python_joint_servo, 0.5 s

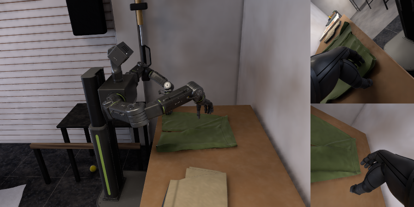R joints 111 52 -98 88 115 -64 -21, 564 -198 262, 0 0 -100, 57 82 0, 59, tips 13 4 105, 18 75 106, 3 75 105, -11 75 103, -24 77 91. L joints 91 93 -116 125 115 -52 -76, 310 285 18, 0 -3 -100, 0 100 -3, 45, tips 13 -11 105, 18 -69 105, 3 -68 105, -11 -67 102, -23 -69 92. Torso joints 624. Base. Camera 525 -1350 888, -17 89 -43, 99 15 -8
right.servo_j([1.938, 0.904, -1.706, 1.542, 2.005, -1.118, -0.358])
right.gripper.move(0.059)
right.move_thumb(0.013, 0.004, 0.105)
right.move_index(0.018, 0.075, 0.106)
right.move_middle(0.003, 0.075, 0.105)
right.move_ring(-0.011, 0.075, 0.103)
right.move_little(-0.024, 0.077, 0.091)
left.servo_j([1.582, 1.620, -2.024, 2.178, 2.012, -0.910, -1.321])
left.gripper.move(0.045)
left.move_thumb(0.013, -0.011, 0.105)
left.move_index(0.018, -0.069, 0.105)
left.move_middle(0.003, -0.068, 0.105)
left.move_ring(-0.011, -0.067, 0.102)
left.move_little(-0.023, -0.069, 0.092)
torso.move(0.624)
base.move(0.000, 0.000, 0.000)

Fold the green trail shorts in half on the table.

right.move_ring(-0.011, 0.076, 0.103)
right.move_little(-0.023, 0.077, 0.091)
left.servo_j([1.577, 1.608, -2.024, 2.189, 2.000, -0.894, -1.299])
left.gripper.move(0.028)
left.move_thumb(0.013, -0.018, 0.105)
left.move_index(0.018, -0.058, 0.106)
left.move_middle(0.003, -0.058, 0.105)
left.move_ring(-0.011, -0.057, 0.102)
left.move_little(-0.023, -0.061, 0.092)
